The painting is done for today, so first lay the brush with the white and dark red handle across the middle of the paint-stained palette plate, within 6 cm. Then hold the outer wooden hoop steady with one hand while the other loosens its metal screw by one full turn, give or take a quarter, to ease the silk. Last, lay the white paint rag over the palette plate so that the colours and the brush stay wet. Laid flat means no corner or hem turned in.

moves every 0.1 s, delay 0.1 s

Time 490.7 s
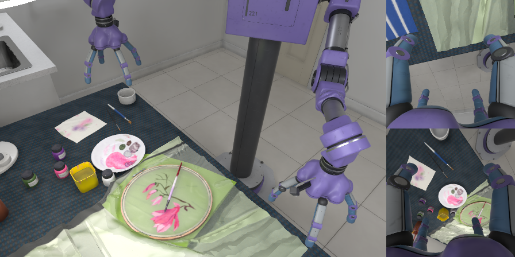C541 R423635491500600500564500423196t500390679i609500679m500609679r391500679 L586675362500600500405500533195t500610679i610500679m500390679r390500679

hold
Ri503500499r497500499
Ri513500494r487500494
Ri523500489r477500489
Ri526500486r474500486
Ri522500486r478500486
Ri516500488r484500488
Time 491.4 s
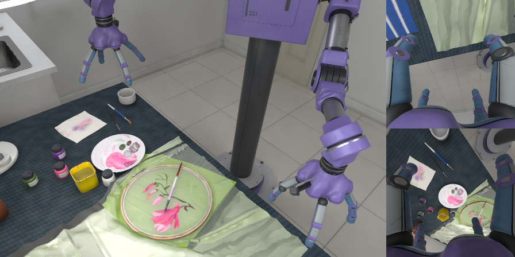C541 R423635491500600500564500423196t500390679i634500667m500609679r366500667 L586675362500600500406500533195t500610679i610500679m500390679r390500679

hold
hold
R500501499t500501500m500499500
R498504496499501498500t500512500m500488500
R496508492497503496500
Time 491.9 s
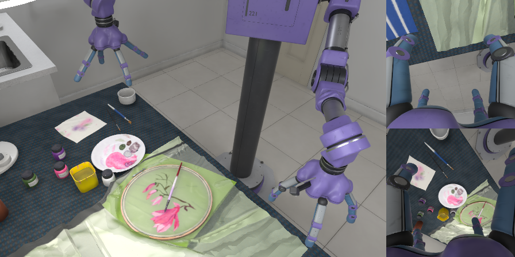C541 R423635490500600500564499423196t500391679i646500657m500609679r354500657 L586675362500600500406500533195t500610679i610500679m500390679r390500679

R496513485493505494500t500511500m500489500
R498516479491506492500t500507499m500490499
R501517475489507491500t500505500m500489500
R503516471488507490500t500505500m500489500
R505514470487508489500t500506500m500488500
